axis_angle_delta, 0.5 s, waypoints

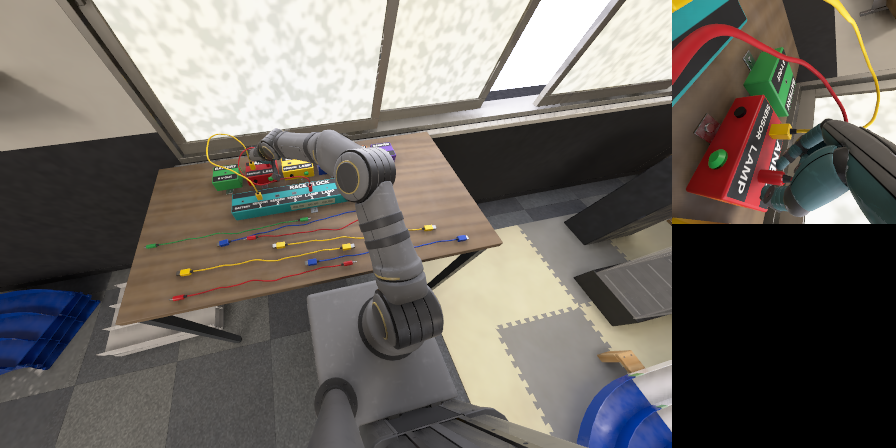R 653 254 68, 49 -20 -85, 43 90 3, 12, tips 12 22 104, 13 57 105, 6 38 60. Base. Camera 7 144 625, 52 -11 -85, -21 -98 0

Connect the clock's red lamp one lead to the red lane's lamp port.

position: 0.1 0.0 1.0; gripper: 1.2; thumb: 0.0 0.0 0.1; index: 0.0 -0.1 0.0; middle: 0.0 -0.1 0.2
base: 0.0 0.0 0.0
